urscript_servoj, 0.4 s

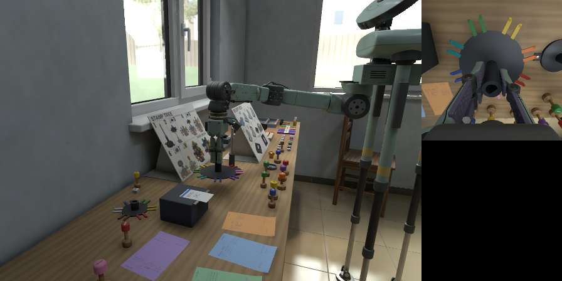R joints -9 97 -88 61 -85 95 -107, 727 416 129, 0 0 -100, -4 -100 0, 25. Torso joints 618. Base. Camera 460 1304 436, 31 -92 -25, -95 -32 0
servoj([-0.1564, 1.6899, -1.5361, 1.0657, -1.4836, 1.6584, -1.8695])
rq_move(203)
set_torso([0.618])
set_base([0.000, 0.000, 0.0000])

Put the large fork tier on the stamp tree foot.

servoj([-0.1357, 1.7641, -1.4996, 1.0234, -1.4415, 1.7293, -1.8154])
rq_move(255)
set_base([0.000, 0.000, 0.0001])
